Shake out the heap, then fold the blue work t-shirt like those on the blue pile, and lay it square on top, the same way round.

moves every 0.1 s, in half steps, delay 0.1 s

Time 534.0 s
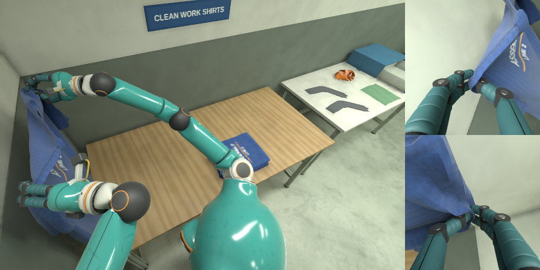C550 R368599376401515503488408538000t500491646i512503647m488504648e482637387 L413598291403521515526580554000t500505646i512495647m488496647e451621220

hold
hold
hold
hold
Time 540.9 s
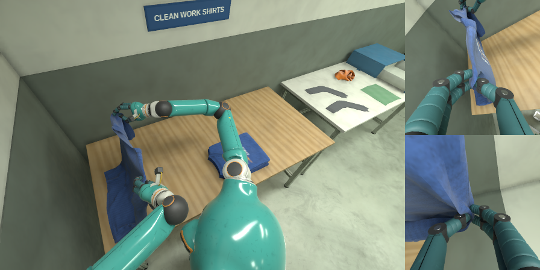C550 R410659413406529515475407527000t500491646i512503647m488504647e535661429 L454659327445558559582551526000t500505646i512495647m488496647e438636238

R539558520504504494500 L539556520497516486500
R537552518504504494500 L535552518497514486500
R533544516504504494500 L531546514497514488500
R523534511504504496500 L525534510497510490500
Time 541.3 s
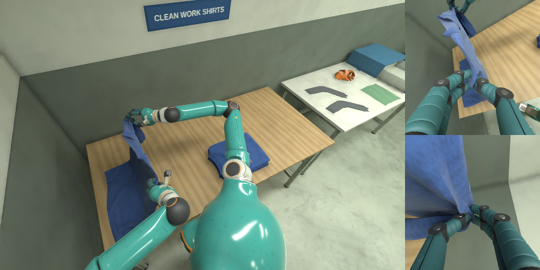C550 R419671417407533518472407525000t500491646i512503647m488504647e545660429 L463671332458565564589543515000t500505646i512495647m488496647e435643243

R514526507 L516524507500506494500
R508514503 L508512503500504496500
hold
R500500500500500498500
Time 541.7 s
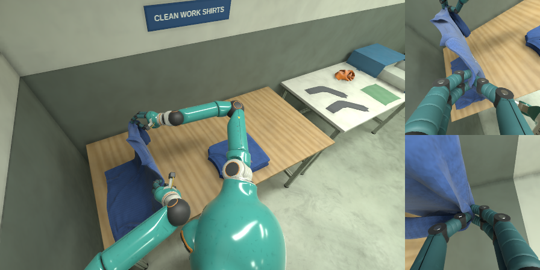C550 R422676419408534520471407524000t500491646i512503647m488504647e547659429 L466676333464567565591539511000t500505646i512495647m488496647e434645244

hold
L500500500
hold
hold
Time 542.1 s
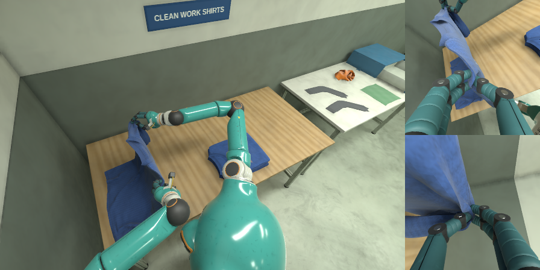C550 R422676419408535520470408524000t500491646i512503647m488504647e547659429 L466676333464567565591539511000t500505646i512495647m488496647e434645244

hold
hold
hold
hold
hold
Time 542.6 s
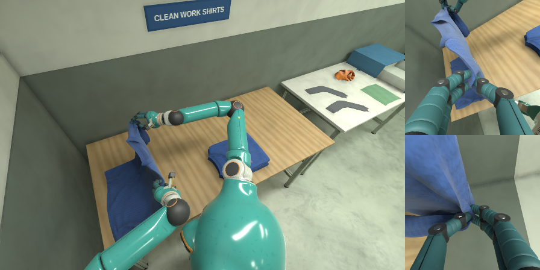C550 R422676419408535520471408524000t500491646i512503647m488504647e547659429 L466676333464567565591539511000t500505646i512495647m488496647e434645244

hold
hold
hold
hold
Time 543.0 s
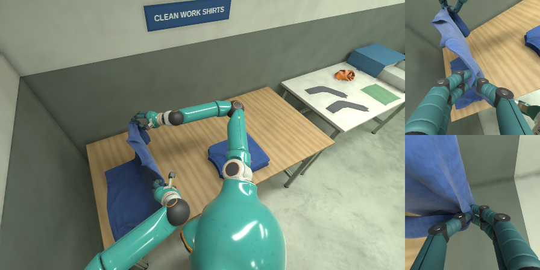C550 R422676419408535520471408524000t500491646i512503647m488504647e547659429 L466676333464567565591539511000t500505646i512495647m488496647e434645244

hold
hold
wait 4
R498500498 L498500498 B499499500
R496500498 L496500496
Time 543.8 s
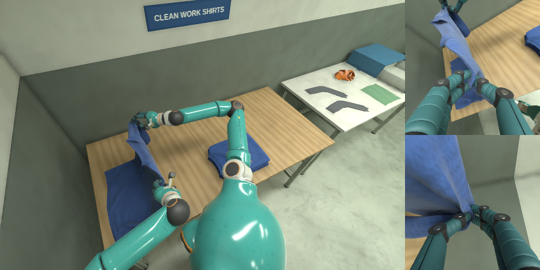C550 R421676418408535520470408524000t500491646i512503647m488504647e547660429 L465676333464567565591539511000t500505646i512495647m488496647e434645244

R494498496 L496500496 B498498500
R492498495 L494500496 B497497499
R490500495 L492500495 B496496499
R490500495 L490498495 B496496499
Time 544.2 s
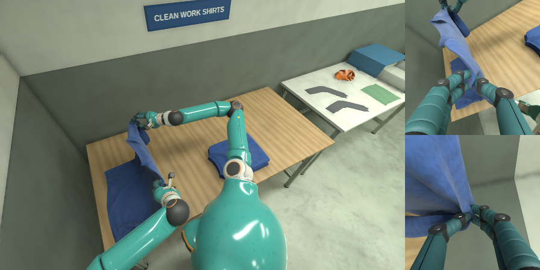C550 R421676419408535520470408525000t500491646i512503647m488504647e546661430 L466676333464567565591539511000t500505646i512495647m488496647e435646243

R488500493 L488498493 B496495500
R485500491 L485500491 B495494500
R483500491 L485500491 B494494499
R483500491 L485500491 B493493499
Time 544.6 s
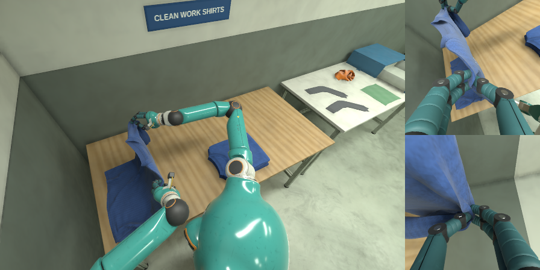C550 R421676419408535520470408525000t500491646i512503647m488504647e545663432 L465676333464567565591539510000t500505646i512495647m488496647e437648241

R483498489 L483500489 B493493499
R479498487 L481500487 B493492499
R477500487 L477498487500498502500 B492491499
R475502486 L477500487 B491491499
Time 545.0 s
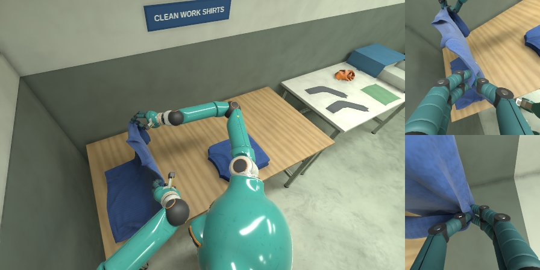C550 R421676419409535520470408525000t500491646i512503647m488504647e544665435 L465676333463567565591539511000t500505646i512495647m488496647e440649239

R477500487502498502500 L479500487 B491491499
R475498484 L477498483 B491490499
R473498482500500500500 L473500484 B490489498
R471500484 L473500486 B490489498
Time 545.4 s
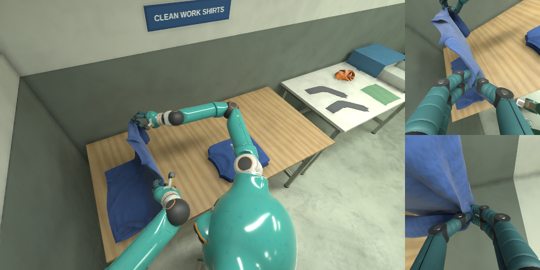C550 R421676419408534520471407524000t500491646i512503647m488504647e543668437 L465676333463567565591540511000t500505646i512495647m488496647e445652236

R473500484 L473498486 B490489499
R471500482 L471500482 B489489499
R469500482500498500500 L471500482500498500500 B488489498
R469498482 L473498482 B489488498
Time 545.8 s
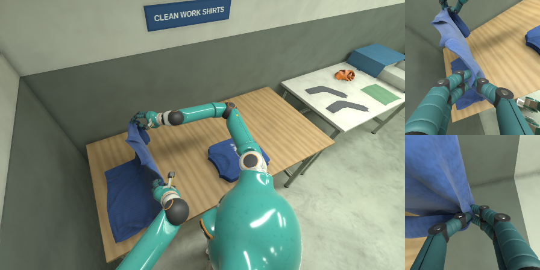C550 R421676419408535520471408524000t500491646i512503647m488504647e541670438 L465676333463567565591540511000t500505646i512495647m488496647e451654233

R471498482 L473498482 B489488499
R469500482 L467502484 B488487499
R467500480e465500486 L467500482 B488487498
R469498482 L471498482 B488488498
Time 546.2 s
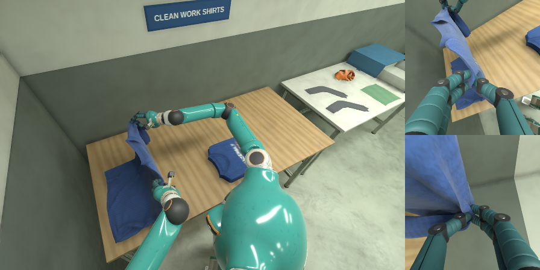C550 R421676419408535520470408524000t500491646i512503647m488504647e541671439 L465676334464567565591539510000t500505646i512495647m488496647e459657230

R469498482 L471498482 B488488498
R467502480 L469502480500498500500 B488488499
R467498480 L469500480 B489487499
R469498482500498500500 L471500482 B489487498
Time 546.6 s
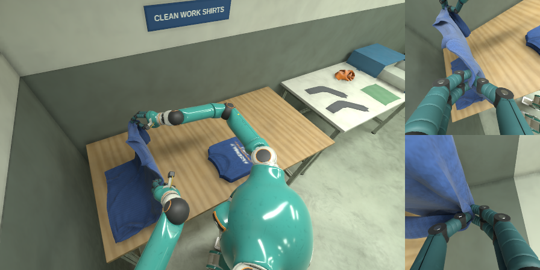C550 R421676419408535521471408524000t500491646i512503647m488504647e540672439 L465676333463567565591540511000t500505646i512495647m488496647e466659228

R469500482 L469500484 B488488498
R469500482 L471500484 B488488498
R471498480 L473500480 B489488499
R471500482 L471498482 B489489499
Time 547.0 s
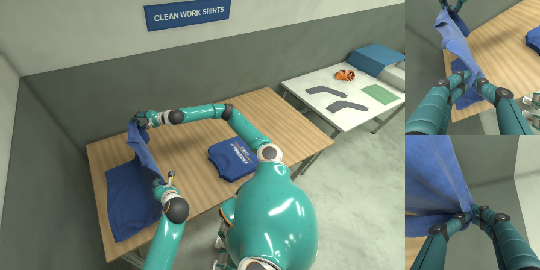C550 R421676419408535520471408524000t500491646i512503647m488504647e540673439 L466676334464567565591540510000t500505646i512495647m488496647e474660227

R469502484 L471500484500498500500 B489489499
R471498482 L473500484e511498481 B490489498
R475498484 L475498484 B490489498
R475500486500498502500 L475500486 B490490499
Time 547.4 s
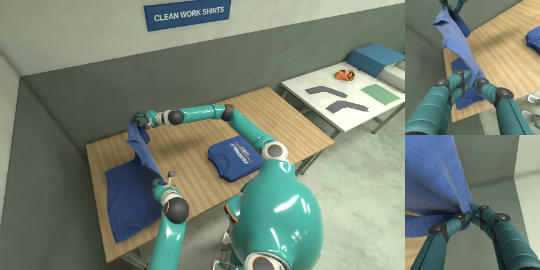C550 R421675419408534521471408524000t500491646i512503647m488504647e541673438 L465675334463567565591540510000t500505646i512495647m488496647e482661226

R475504486 L475504486 B491490499
R475498484 L477500485 B492491499
R475498488 L479500487 B492491499
R477500487 L479500487500498500500 B492492499
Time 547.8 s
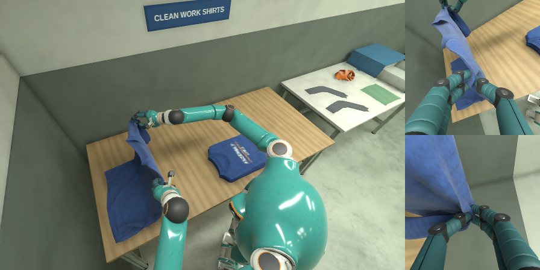C550 R421676419408534520471407524000t500491646i512503647m488504647e542674437 L465676334464567565591540510000t500505646i512495647m488496647e488662226

R481498489 L481498489 B492492499
R483498489 L483498489 B493493499
R483500491 L483500491 B494494499
R483500491 L485500491 B495494499
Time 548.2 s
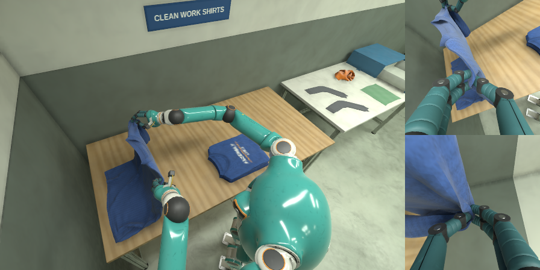C550 R422676420408534520471407524000t500491646i512503647m488504647e542674435 L465676334463567565591540511000t500505646i512495647m488496647e492662227

R485500491 L487500491 B495494499
R490500493 L490500495 B496495499
R492500497 L492500495 B496496500
R492498495 L492500495 B497497500
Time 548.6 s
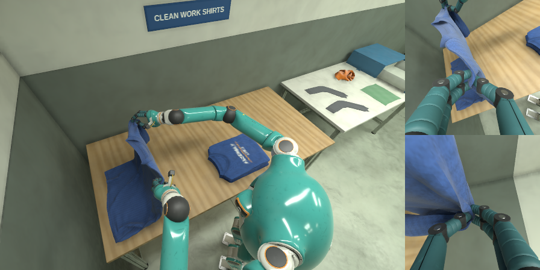C550 R422676420408534521471407524000t500491646i512503647m488504647e543674435 L466676334464567565591540510000t500505646i512495647m488496647e495663228

R492500495 L492500495 B498498500
R494500496 B498499499
L498500498
hold
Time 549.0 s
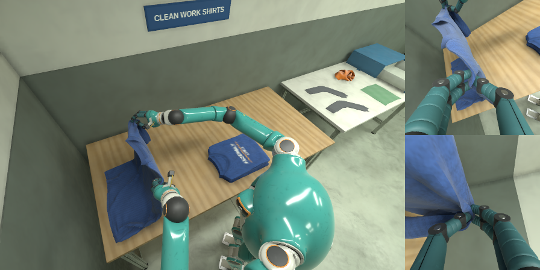C550 R422676420408534521471407524000t500491646i512503647m488504647e543674434 L465676334464567565591540510000t500505646i512495647m488496647e496663228

hold
hold
R500500500
hold
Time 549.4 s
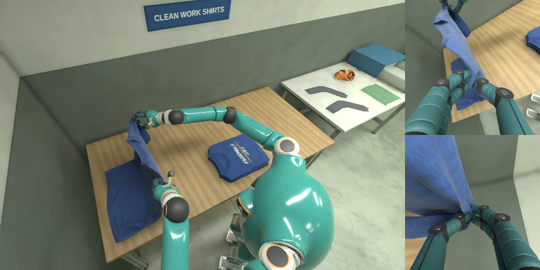C550 R421676420408534521471407524000t500491646i512503647m488504647e543674434 L465676334464567565591540510000t500505646i512495647m488496647e496663227

hold
hold
hold
hold
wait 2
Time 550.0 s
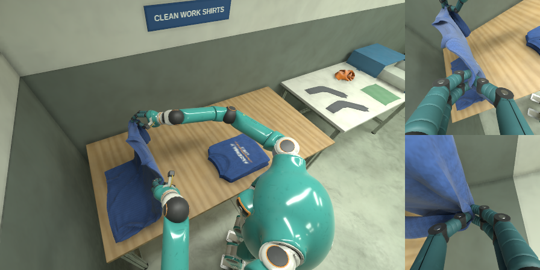C550 R422676420408534521471407524000t500491646i512503647m488504647e543674434 L465676334464567565591540510000t500505646i512495647m488496647e496663227

hold
hold
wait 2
R504502502502496498500 L504502502
R510506505504490498500 L510506505498500498500
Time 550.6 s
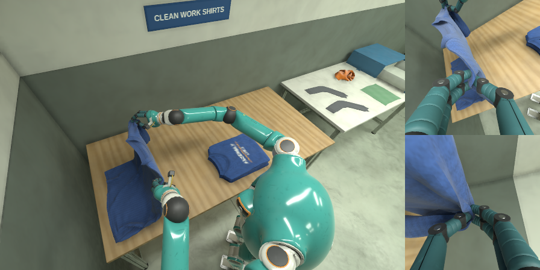C550 R422676420408535520470407524000t500491646i512503647m488504647e543674434 L466676334464567565591540510000t500505646i512495647m488496647e496663228

R517510511506484496500 L517510509498498496500
R523512515506480494500 L523512513498498494500
R527516518507474492500 L527514514498498494500
R529520520509472489500 L531518516496498494500
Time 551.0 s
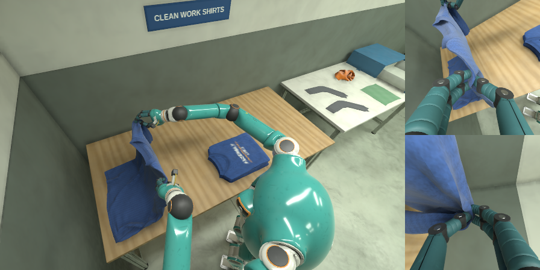C550 R427679422408538508463408514000t500491646i512503647m488504647e550673441 L470679336465570563593536511000t500505646i512495647m488496647e495663230

R531522520511470489500 L533522518496496492500
R533522520511470489500 L533522518496496492500
R533524522509470489500 L533522518496498492500
R531524520509470489500 L535524518496498492500
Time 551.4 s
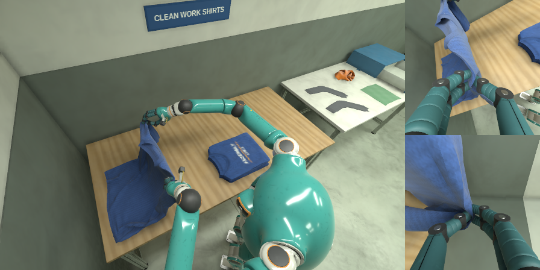C550 R434684426411545491455411498000t500491646i512503647m488504647e558673447 L478683340468573560594532512000t500505646i512495647m488496647e492663235

R531524520509470489500 L535526518498498492500
R533526520511468489500 L535526518498498492500
R533526522513468491500 L535526518496496492500
R533528520514470493500 L535528520494494492500
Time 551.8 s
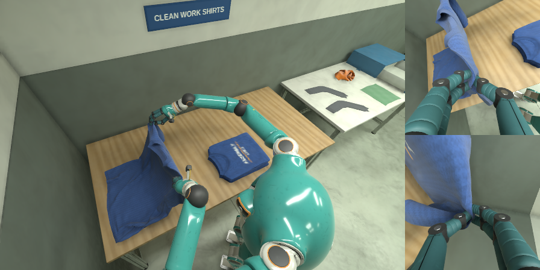C550 R441690430419553475451415480000t500491646i512503647m488503647e562675450 L485689344471577557595527513000t500505646i512495647m488496647e489664241

R535528520514470493500 L537528520494494492500
R535532522516470493500 L537532520495492490500
R535532522516470495500 L537532520495492490500
R535534520516470495500 L537534522493492490500
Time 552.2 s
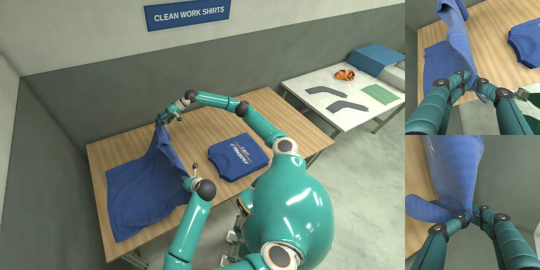C550 R449697434428560464454421461000t500491646i512503647m488503647e564678451 L493696348473581552596521518000t500505646i512495647m488496647e486665249

R535536522516470495500 L537536522493492490500
R535536522516472495500e506502504 L537536520495494490500
R533534518514474495500 L535532518495494490500
R529528516512478497500 L531530516496494492500
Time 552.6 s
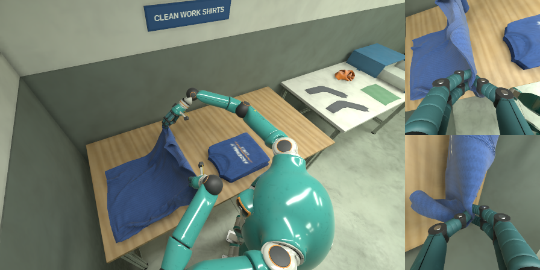C550 R457704439439566457461427443000t500491646i512503647m488503647e566679452 L501704353476585547596515522000t500505646i512495647m488496647e484667259

R521524513510482497500 L523524513496496494500
R515516509506488498500 L517516509498498496500
R508506503504494498500 L508506503500498498500
L504502500
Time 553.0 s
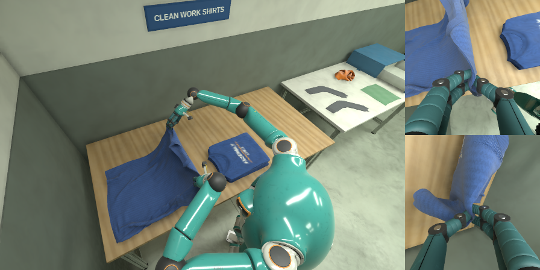C550 R461708441444569454466431437000t500491646i512503647m488503647e566680452 L505708355477587544596513525000t500505646i512495647m488496647e484669264

hold
L500500500
hold
hold
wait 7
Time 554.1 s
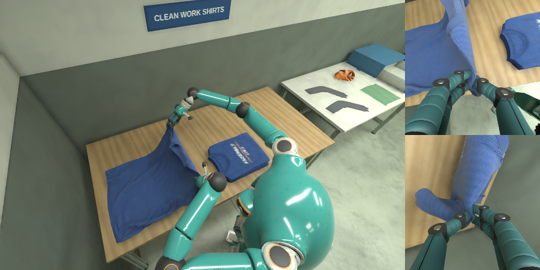C550 R461708441444570455466431436000t500491646i512503647m488503647e566680452 L505708355477587544596513525000t500505646i512495647m488496647e484669264

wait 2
R504506506 L506506506
R511514511 L511514511498498498500
R517524517502498500500 L517522517498496496500
R523530523504498500500 L523528523498496496500
R528536526504498498500 L530536524496496496500
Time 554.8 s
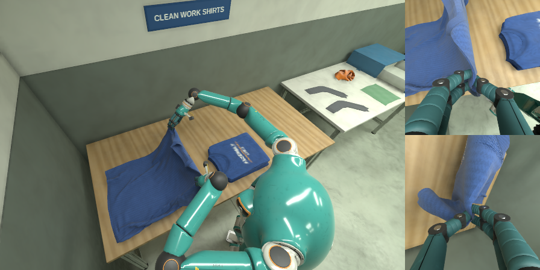C550 R464712443445570455466432435000t500491646i512503647m488503647e569682453 L508712357478587543596511526000t500505646i512495647m488496647e483671270

R532542526504496498500 L534542526496496496500
R533546522504498498500 L538544524496494494500e503516550
R535546522504500498500 L537546522496492494500
R537544520506500498500 L537546522496492494500
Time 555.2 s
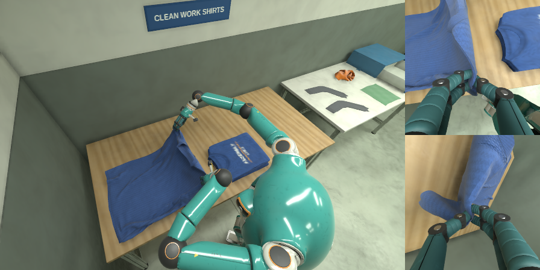C550 R471721448447572456466434433000t500491646i512503647m488503647e576686456 L515721362479590539595509530000t500505646i512495647m488496647e484675282

R539546520506500498500 L539548520496492494500
R537548518504500498500e535506512 L537546518496492494500
R535550516504500496500 L537548516494492494500
R535550514504500496500 L535550514494492494500
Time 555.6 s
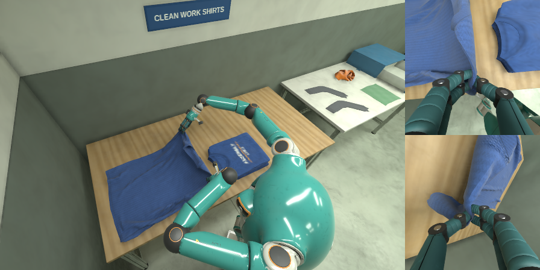C550 R479732452448575459465437431000t500491646i512503647m488503647e583688458 L523731367481592534593506535000t500505646i512495647m488496647e487681292

R533550512504500498500 L535550512496492494500
R533552510504502498500 L535550512496492494500
R533552508506504496500 L535552510494492496500
R531554508506504494500 L531554508494492496500
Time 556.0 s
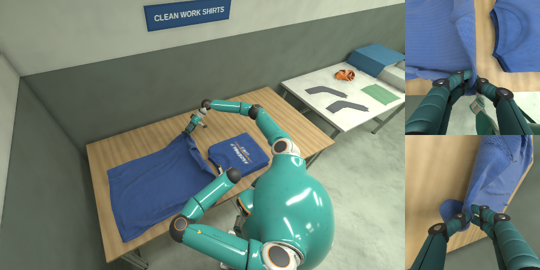C550 R487743455449577462462440429000t500491646i512503647m488503647e590691459 L531743369482594529591505541000t500505646i512495647m488496647e491689300

R529556508504504494500 L529554508494494494500
R522558507504506494500 L524558506494494494500
R518558505504506496500 L518556505494494496500
R512554503502504496500e504512498 L512552503496496496500
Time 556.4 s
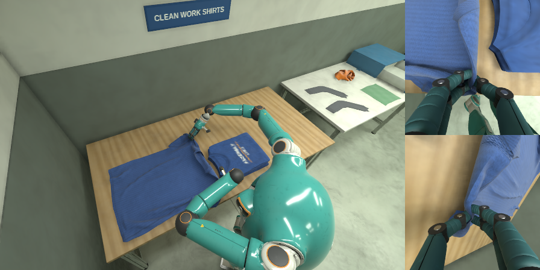C550 R492755456451581466457444429000t500491646i512503647m488503647e593694459 L537755371484596523589504545000t500505646i512495647m488496647e495697305

R506546502502504498500 L508546503
R502534502502506498500 L504536502
R502526500 L502524502500500500500
R500512502 L500512500
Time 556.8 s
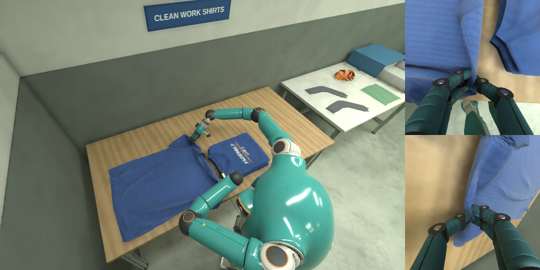C550 R494764457452582469453446430000t500491646i512503647m488503647e593697459 L538764371485596522589504546000t500505646i512495647m488496647e496701306

R500504500 L500504500
hold
hold
hold
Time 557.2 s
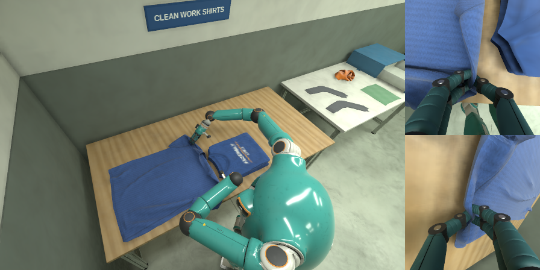C550 R494766457452582469453446430000t500491646i512503647m488503647e593697459 L538765371485596521588504546000t500505646i512495647m488496647e496702306

Rt500529482m500477487 Lt500471481i500523487m500523487
Rt500519489i500488492m500487492 L498502502t500482488i500513492m500513492
R500500498t500499497i500507498m500507498 Lt500504497i500495498m500494498
R502500498t500484499i500519499m500519499 L498502502t500520499i500482499m500481499
R502500498t500481500i500522500m500522500 L500502502t500523500i500480500m500478500
R502500498t500482501i500520501m500519501 L500502502t500520502i500482501m500481501
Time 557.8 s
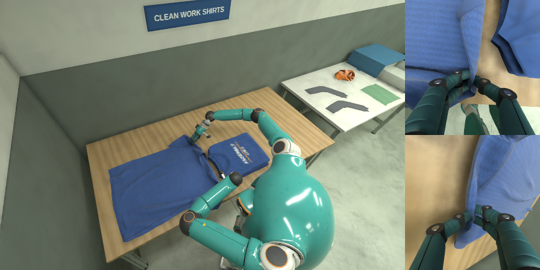C550 R494766456452582469453446430012t500484644i512513646m488513646e593697459 L538766372485596521588504546011t500515644i512486646m488487646e497702306

Rt500493501i500509501m500509501 L498502502t500508500i500492500m500491500
R500500498m500502500 L498502502t500501500i500498500m500498500
R500500498t500501500 L498504502t500499500
R502500498i500499500
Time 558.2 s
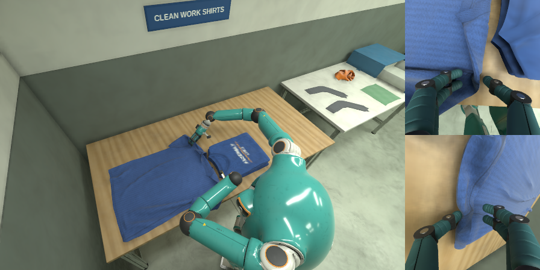C550 R494766456452582469453446430036t500473646i512526647m488526647e593697459 L538766372485596521588504546036t500527645i512474646m488474646e497702306

R502500498 L500502502
L500502502
hold
hold
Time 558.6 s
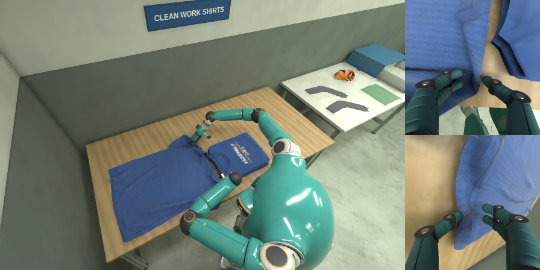C550 R495766456452582469453446430035t500473645i512526647m488526646e593697459 L538767372485596521588504547035t500527645i512474646m488475646e497702306

hold
R506492504 L502488500
R515484509 L504476500
R523474517 L506462500
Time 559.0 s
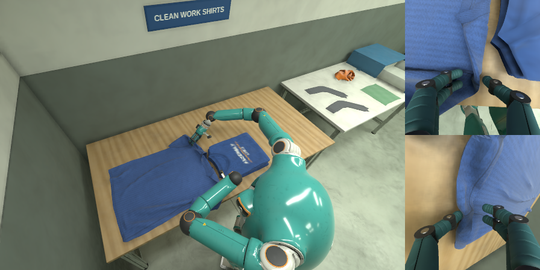C550 R496764457452582469453446430035t500473645i512526647m488526646e595695459 L538764372485596522588504546035t500527645i512474647m488475646e497701306

R527470520 L508454499498500500500
R525462518500504500500 L506448502
R521460513498510500500 L504448502500500500500
R514458507492520499500 L502450500502498502500
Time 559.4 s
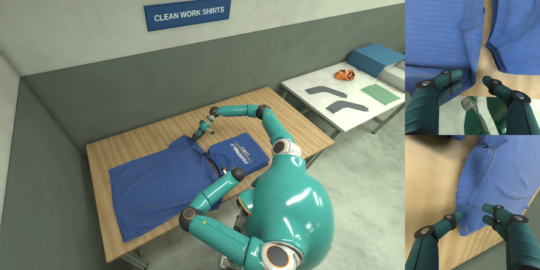C550 R501756460450582471451446432035t500473645i512526647m488526646e601690461 L539753373485597521589504546035t500527645i512474647m488475646e496695308

R510460501490528497500 L500454500504498502500
R508460499488532497500 L496456502504498502500
R508460499488532497500 L494458502504500504500
R508460499488530497500 L494458504504500504500
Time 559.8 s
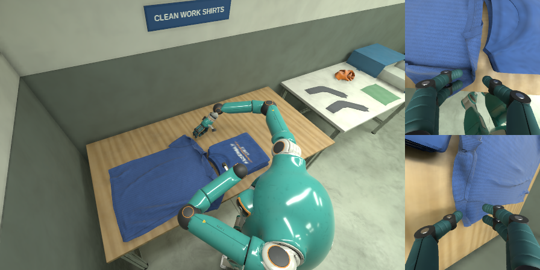C550 R503747461446581476436442450035t500473645i512526647m488526646e606682462 L539744373483595524588504547035t500527645i512474647m488475646e495690309

R506460498490530497500 L494460504502498502500
R506462498490532497500 L490462505502498502500
R506462498488532499500 L488464507504498504500
R506464496488532497500 L487466509504500504500
